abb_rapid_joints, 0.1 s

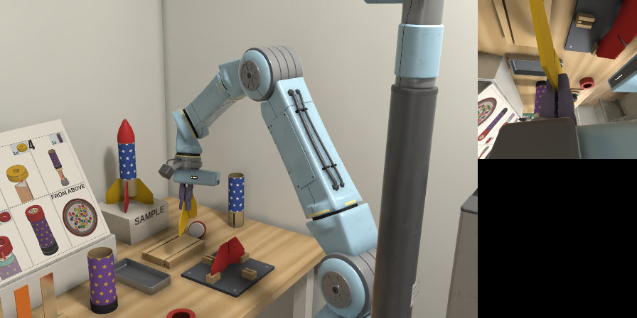R joints 15 30 -2 95 -7 75 23, 545 -105 153, -8 24 -97, -93 -37 -1, 2. Torso joints 455. Camera -258 825 660, 54 -78 -30, -82 -57 1
MoveAbsJ [15.0,30.4,-2.3,95.4,-6.8,75.2,22.9], vmax, fine, tool0;
g_MoveTo 1.6;
Set_torso [455.0];

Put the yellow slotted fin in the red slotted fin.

MoveAbsJ [16.4,28.8,-0.7,98.1,-9.6,75.6,15.1], vmax, fine, tool0;
g_MoveTo 0.0;
